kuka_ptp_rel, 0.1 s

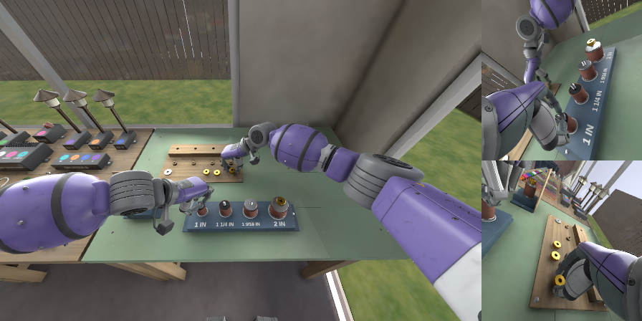R joints 84 19 -78 68 82 -48 -29, 556 34 25, 0 0 -100, 34 94 0, 20, tips 15 28 125, 24 64 125, 6 63 126, -10 40 66. L joints 73 64 -79 134 38 -53 38, 377 123 70, 0 0 -100, -77 64 0, 9, tips 17 -30 106, 18 -63 108, 6 -45 63, -10 -43 56. Torso joints 462. Base. Head 0 48. Camera 151 0 527, 67 0 -74, 0 -100 0

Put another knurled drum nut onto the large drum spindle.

R: GRIP(3.6)
R: SET_thumb({thumb_x 0.0, thumb_y 2.3, thumb_z -0.5})
R: SET_middle({middle_x 0.0, middle_y -1.0, middle_z -0.1})
R: SET_ring({ring_x 0.0, ring_y 0.0, ring_z -1.0})
L: GRIP(0.0)
